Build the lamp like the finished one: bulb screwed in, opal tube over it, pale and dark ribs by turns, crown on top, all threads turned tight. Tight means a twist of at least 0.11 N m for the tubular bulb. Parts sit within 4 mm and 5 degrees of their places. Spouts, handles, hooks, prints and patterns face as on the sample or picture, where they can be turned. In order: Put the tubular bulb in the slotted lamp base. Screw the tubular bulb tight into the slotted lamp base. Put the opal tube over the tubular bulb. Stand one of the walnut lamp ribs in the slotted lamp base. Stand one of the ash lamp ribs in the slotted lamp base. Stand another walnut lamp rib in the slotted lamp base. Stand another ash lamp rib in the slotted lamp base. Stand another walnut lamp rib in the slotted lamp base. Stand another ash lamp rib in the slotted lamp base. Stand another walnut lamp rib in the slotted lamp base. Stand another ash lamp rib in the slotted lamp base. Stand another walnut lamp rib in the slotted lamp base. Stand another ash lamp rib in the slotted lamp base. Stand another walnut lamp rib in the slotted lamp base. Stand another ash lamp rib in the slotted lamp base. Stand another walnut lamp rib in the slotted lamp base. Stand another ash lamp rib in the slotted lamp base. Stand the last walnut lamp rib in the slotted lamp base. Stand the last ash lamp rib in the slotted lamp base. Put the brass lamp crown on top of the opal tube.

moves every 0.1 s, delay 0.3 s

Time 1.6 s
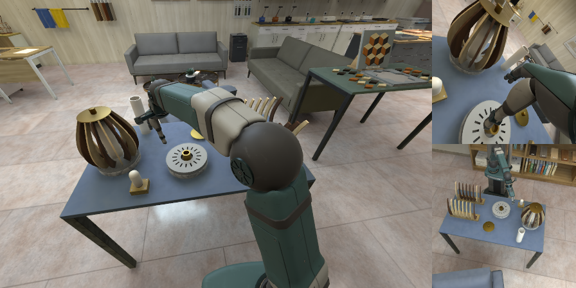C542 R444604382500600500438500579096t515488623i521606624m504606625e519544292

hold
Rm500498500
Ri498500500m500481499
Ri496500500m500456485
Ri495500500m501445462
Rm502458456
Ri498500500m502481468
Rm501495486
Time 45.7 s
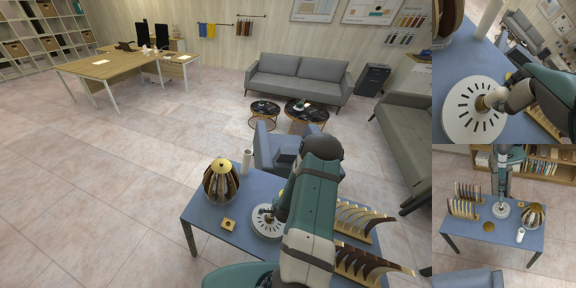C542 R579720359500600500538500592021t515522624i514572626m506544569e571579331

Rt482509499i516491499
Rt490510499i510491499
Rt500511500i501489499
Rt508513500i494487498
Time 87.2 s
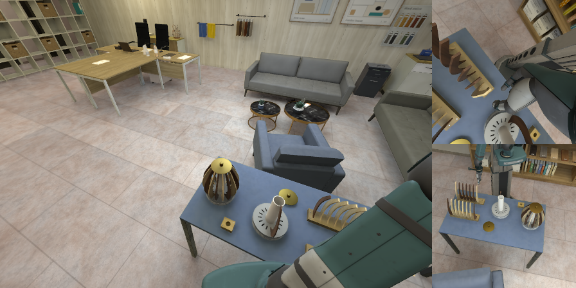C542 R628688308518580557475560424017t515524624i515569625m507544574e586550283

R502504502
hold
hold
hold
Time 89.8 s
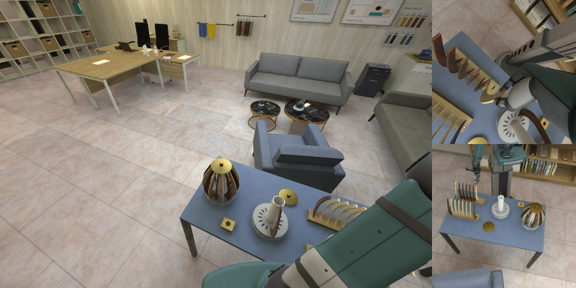C542 R632683311524580555468560427006t516532624i515561625m507544565e584549283

R465465491500468500500
R462476493500463500500
R460486496500460501500
R460494500499458501500
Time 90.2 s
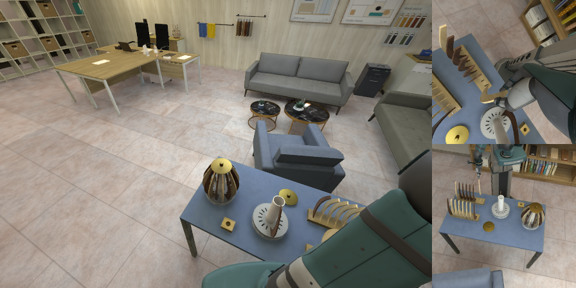C542 R623664308509580560489560421006t515532624i515561625m507544563e566539273

R462499505500456500500
R464500509500453500500
R465500514500451500500
R465500519500448500500
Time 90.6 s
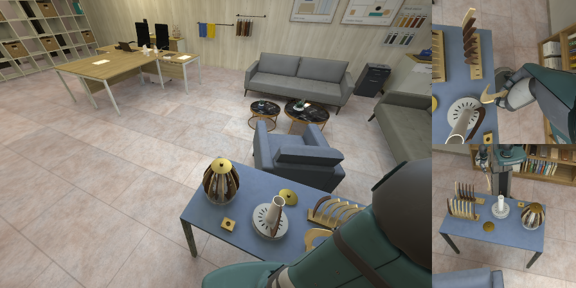C542 R605657306476580555533560427006t515532624i515561625m507544563e550535266

R465500525500445500500
R466500530499443500500
R467501534500443500500
R468503539500442500500
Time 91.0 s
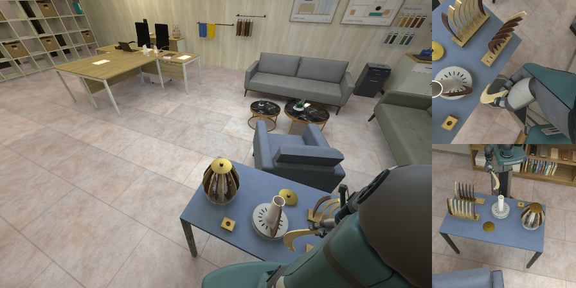C542 R588657311446580526572560466006t515532624i515561625m507544563e546535264

R472508541500447500500
R479514541500455500500
R488521540500465500500
R497527538500475500500
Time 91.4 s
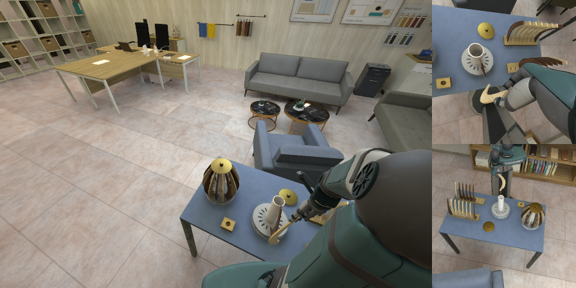C542 R574658322445580477574560531006t515532624i515561625m507544563e549536270

R504532534501485500500
R510535530
R512532524501499500500
R512527518
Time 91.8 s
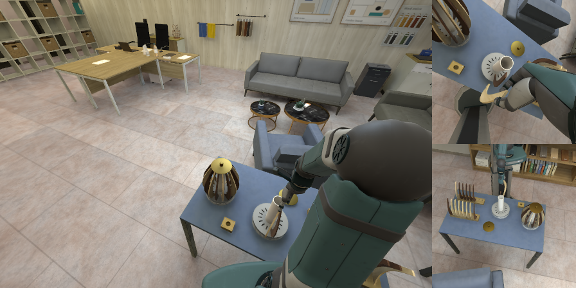C542 R569666337464579451547561564006t515532624i515561625m507544563e554540289

R509520513
R506513508501501500500
R503506504
R502502502
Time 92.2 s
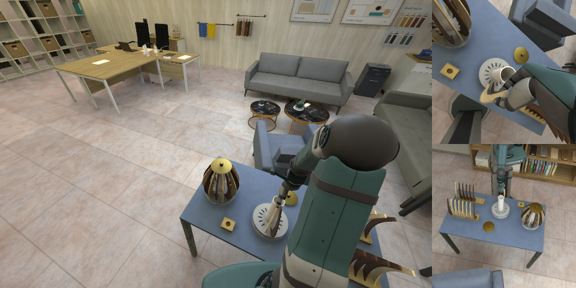C542 R573679347467579449543561567006t515532624i515561625m507544563e561548304

hold
hold
hold
Rm499498500
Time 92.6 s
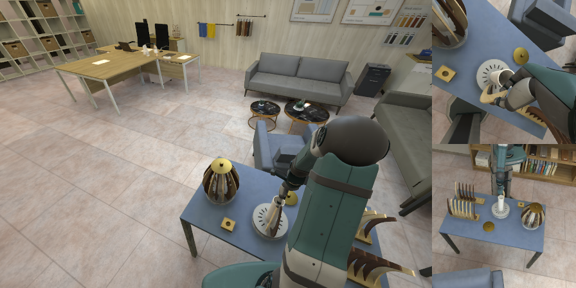C542 R575682350467580450544560567006t515532624i515561625m507544563e563551308

hold
Rm499498500
Rm499498500
hold
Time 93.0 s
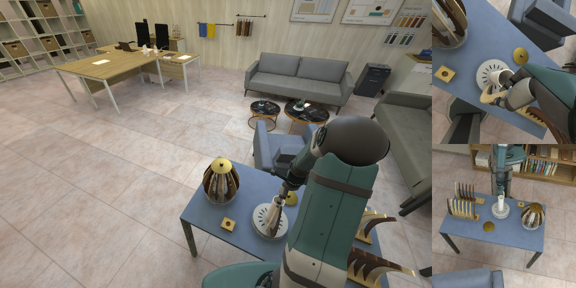C542 R575682350467580450544560567006t515532624i515561625m507544563e563551308

hold
hold
hold
hold
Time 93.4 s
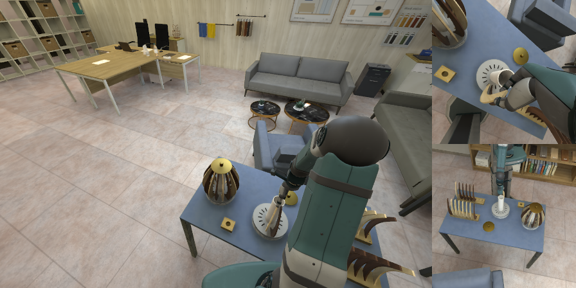C542 R575682350467580450544560567004t515532624i515561625m505541563e563551308

hold
hold
hold
hold
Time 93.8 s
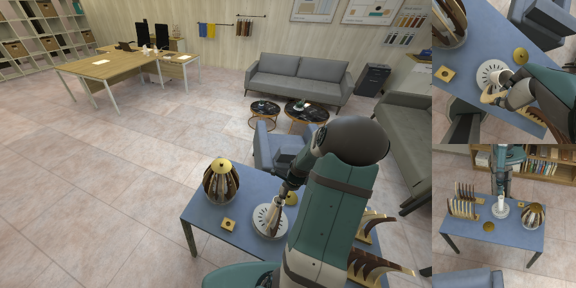C542 R575682350467580450544560567004t515532624i515561625m505541563e563551308

R500502500500501500500
R500503501
R500503501
R500503501
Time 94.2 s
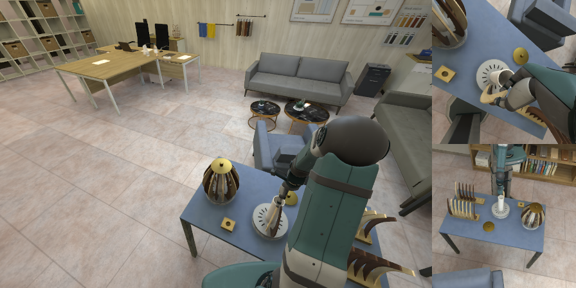C542 R575682350467580450544560567004t515532624i515561625m505541563e563551308

R500503500
R500503500
R499503501
R500502501
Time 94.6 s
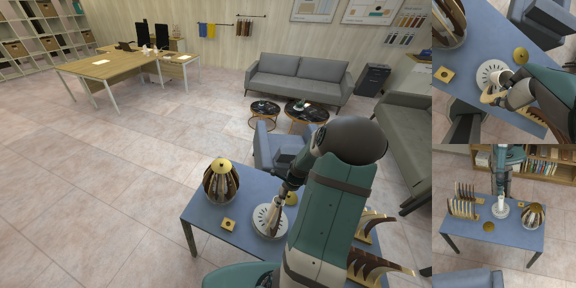C542 R575683350467580450544560566004t515532624i515561625m505541563e563552309

R500502501
R501502501
hold
R500502500
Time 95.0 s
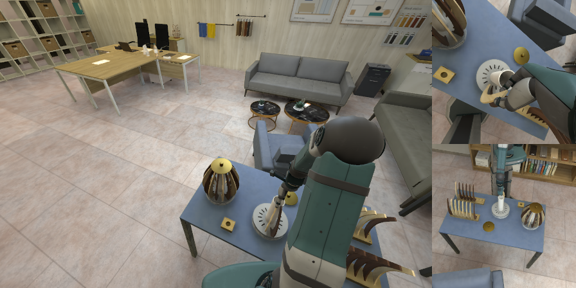C542 R575685351467580450544560566004t515532624i515561625m505541563e563552309

R500503500
R499503499
R499503498
R498503496
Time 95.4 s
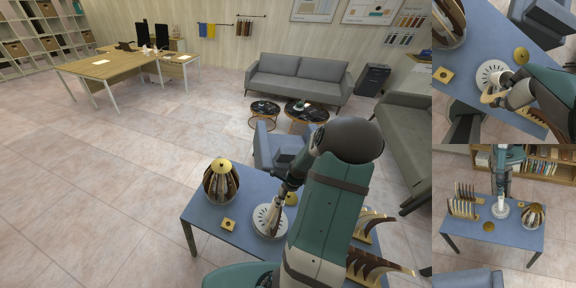C542 R575685351467580450544560566004t515532624i515561625m505541563e564553310

R497503495
R497503496
R497503497
R498504497
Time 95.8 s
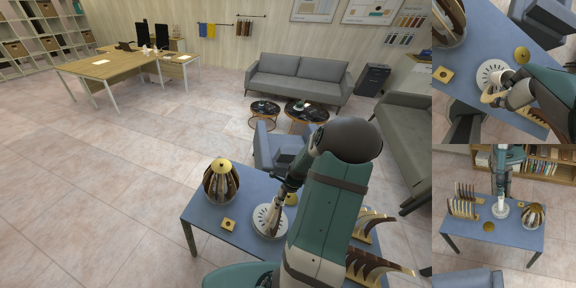C542 R574687350467580450544560566004t515532624i515561625m505541563e564553311

R498505497
hold
hold
hold
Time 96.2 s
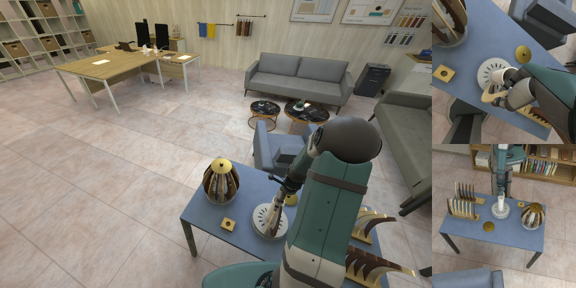C542 R573688349467580450544560567004t515532624i515561625m505541563e564553311

R500499500t500508498i501493498
R500498500t500501500i500499500
R500497501t500498500i500502500
R500495501t500496500i500504500
R501493502t500494500i500507500m500500502
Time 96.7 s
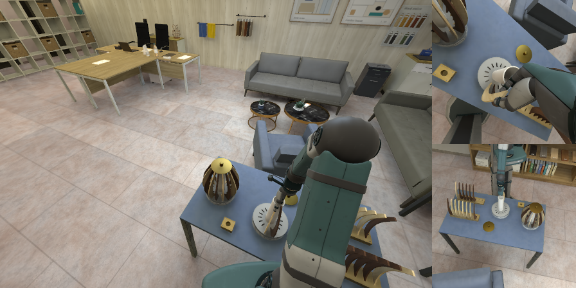C542 R573689348467580450544560567004t515532624i515561626m505541563e564554311

R503490503i500506500m501501504
R507483506500503500500i500503500m501502508
R511477508500508500500m501502507
R517476508500515500500m500500503
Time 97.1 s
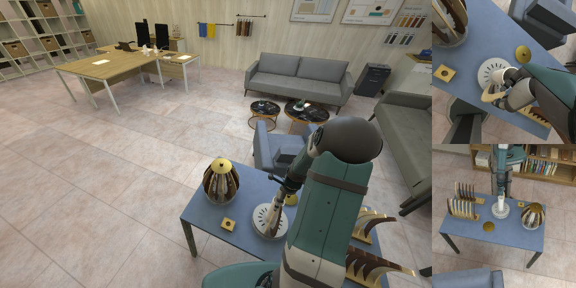C542 R573687349467580450544560567011t515528625i515566626m505541564e563553310

R521480506500522500500m500500502
R526487503500530500500m500500502
R530494501500537500500
R534498499500544500500
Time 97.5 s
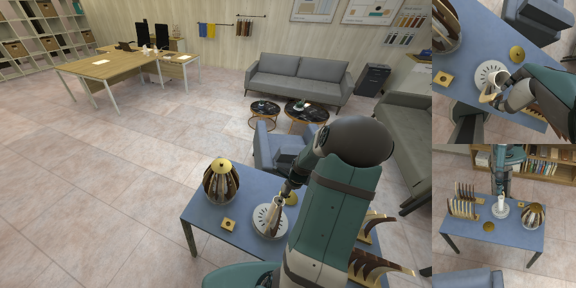C542 R578679352461580454552560561016t515525625i515569626m506542571e563550306

R537500498500548500500m500501501
R537500497500549500500
R536500497500549500500m500501501
R536500498500548500500m500501501
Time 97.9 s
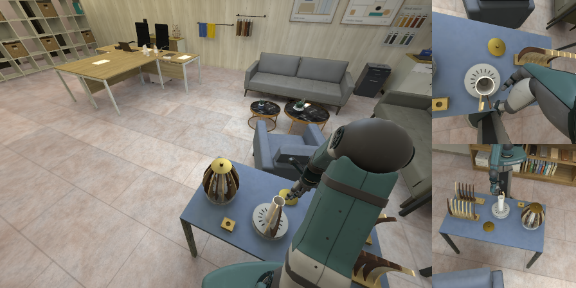C542 R589675353443580480575560527016t515525625i515569626m506542573e568549302

R535500498500548500500
R535500498500547500500
R534501499500546500500
R534501500500546500500
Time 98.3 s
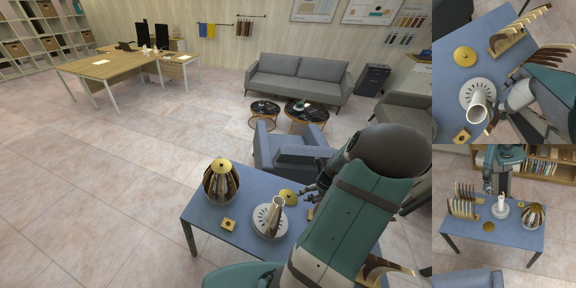C542 R605675354444580522575560471017t515525625i515569626m506543574e574551301

R533501501500545500500
R534504503500544500500
R534508506500543500500
R533516509500539500500
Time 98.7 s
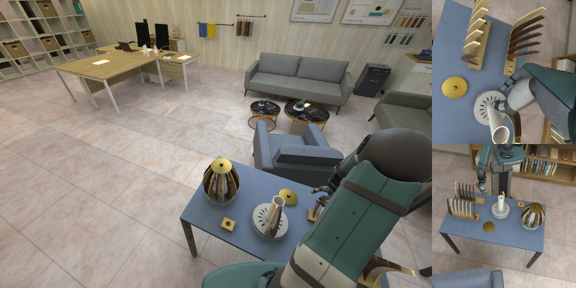C542 R620675355470580552540560431017t515525625i515569626m506543574e579553300

R531522512500534499500
R527528514500527499500
R522530515500521499500
R516528514500514500500
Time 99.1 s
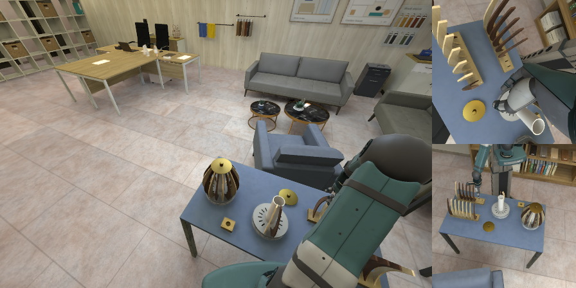C542 R636679357505580560493560420017t515525625i515569626m506543574e586559304

R511522511500508500500
R506515507
R503509504
R501504502501500499500
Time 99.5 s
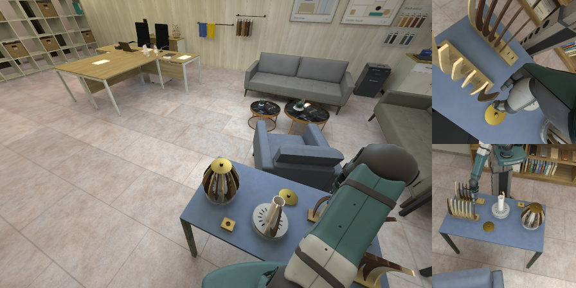C542 R646691363523580555468560426017t515525625i515569626m506543574e593572311

hold
hold
Rt500506500i500494500
hold
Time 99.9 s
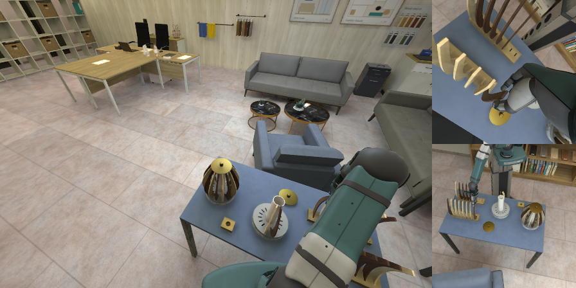C542 R648695365525580554466560428017t515525625i515569626m506543574e595576313

Rt500506500i500494500
Rt500505500i500493500
Rt500505500i501493500
Rt500503499i500495499
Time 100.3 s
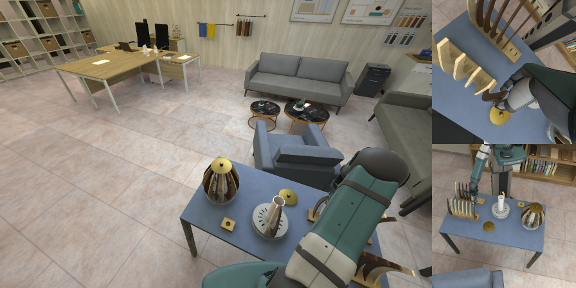C542 R648695365526580555466560428011t515528625i515565626m506543574e595576313

Rt500509497i501492497m500500498
Rt501514495i502488495m500500497
Ri502488495m500500497
R500498500t501515495i502486495m500500497
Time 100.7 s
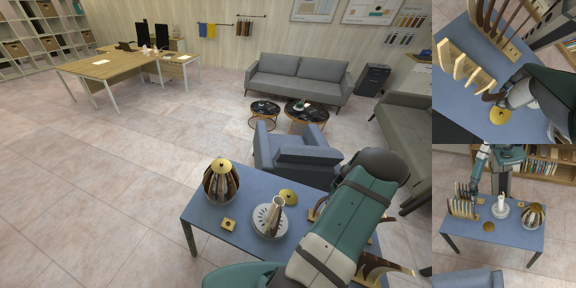C542 R648695365526580555466560428007t515530625i515562627m506543574e595576313

R500495500t501515496m500500497
R500491500t501514496m500500497
R499487500m500500497
R499484500
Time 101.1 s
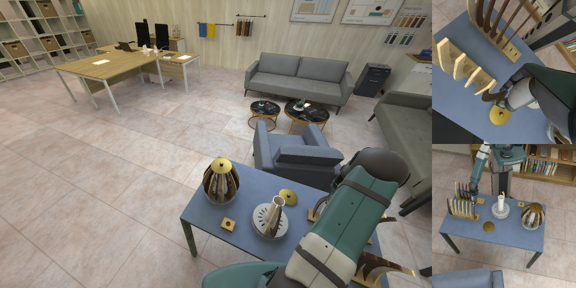C542 R648695365526580555466560428006t515532624i515561625m507544571e595576313

R499482500500499500500m500500497
R497477503500497500500
R492473506500493500500m500500497
R482474512500486500500
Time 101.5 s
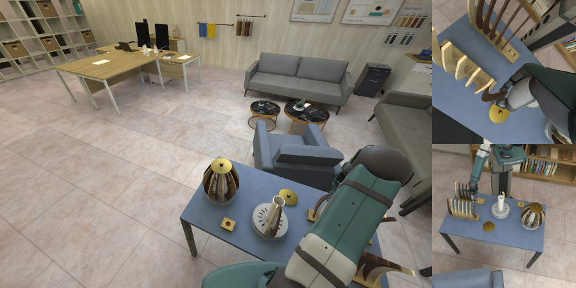C542 R648690365526580555466560428006t515532624i515561625m507544568e593573312

R473480517500479500500
R463489524500471500500m500501498
R454496528500464500500
R447499530500458500500
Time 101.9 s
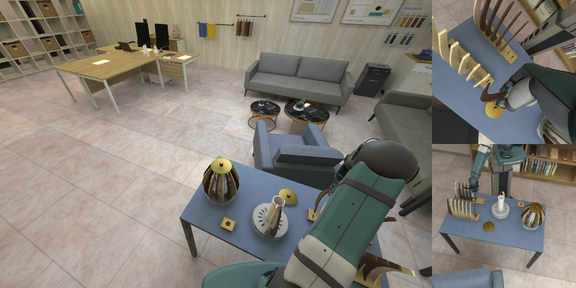C542 R644680368520580557474560425006t515532624i515561625m507544564e589567310

R443499529500454500500
R442500523500453500500
R444500516500453500500
R446500506500455500500
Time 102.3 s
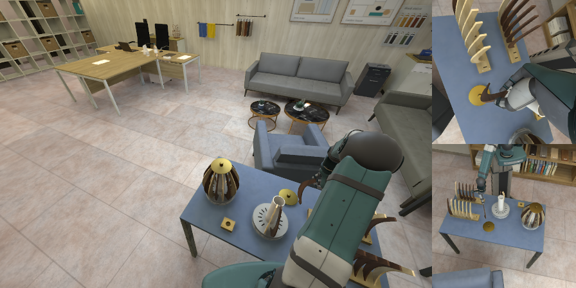C542 R624677379490580560514560421006t515532624i515561625m507545563e581563313

R448499498500456500500
R450499487500456500500
R452500477500456500500
R455500467500457500500
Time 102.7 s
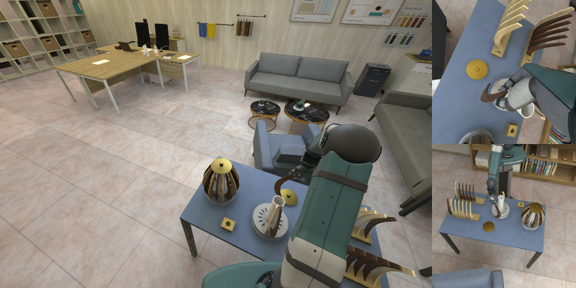C542 R599677385455580540560560447006t515532624i515561625m507545563e572561316

R456500460500458500500
R460500454500460500500
R465501452499462500500
R476502457499468500500
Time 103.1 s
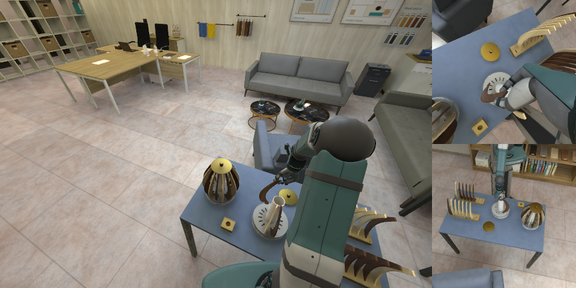C542 R578677375440580506580560493006t515532624i515561625m507545563e563555313

R488504468499474500500
R503507482499483500500
R513508494499491500500
R518508503
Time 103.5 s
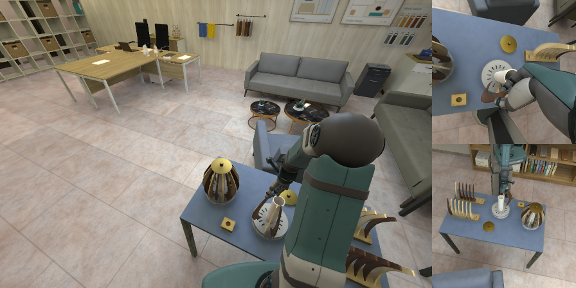C542 R564678355446580474572560535006t515532624i515561625m507545563e557548305

R518506508500501500500
R514504509500502500500
R509503506500502500500
R505502503t502515496i502486496
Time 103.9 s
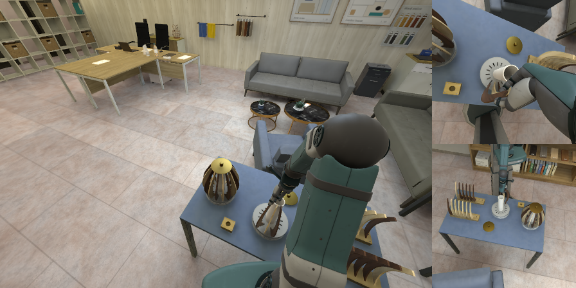C542 R568681350451580465565560546006t515532624i515561625m507545563e559549305

hold
R500499500
hold
hold
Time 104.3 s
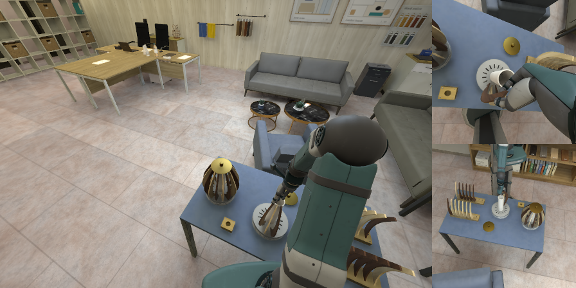C542 R572682353450580466566560545006t515532624i515561625m507545563e562551308

hold
Rt502513496m499498500
hold
Rm499498500
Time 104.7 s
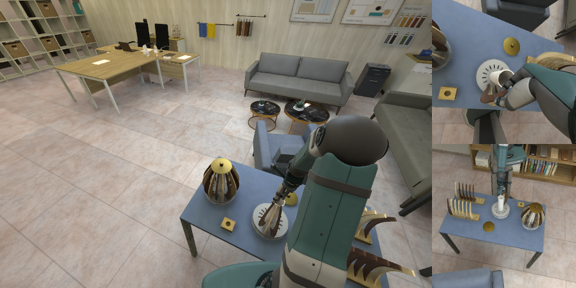C542 R572682353450580466566560545006t515533624i515562626m507545562e562551308

Rm499498500
Rt501513496m500498501
hold
hold
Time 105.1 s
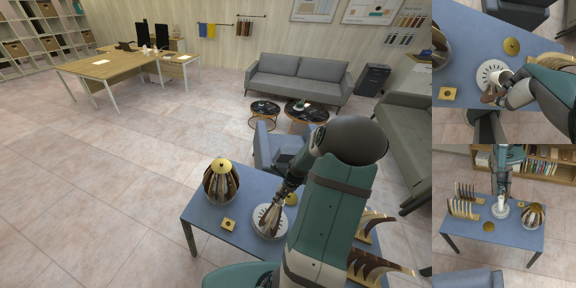C542 R572682353450580466566560545005t516533624i515562626m506543563e562551307

hold
hold
hold
hold
